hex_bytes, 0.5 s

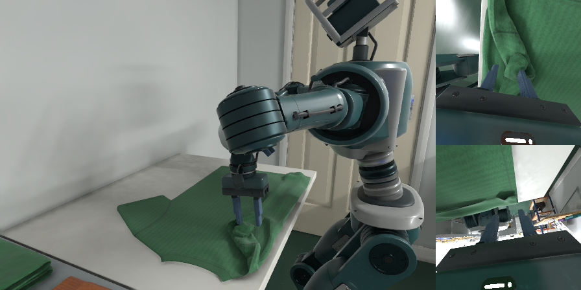R 211 321 1150, 64 69 -33, 45 0 89, 42. L 77 373 683, 11 99 -7, -89 13 43, 42. Base. Camera 1226, 0 24 97, 100 1 0

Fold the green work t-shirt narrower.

8008008008008008009EA7E07F88B87B78038019D9800800800
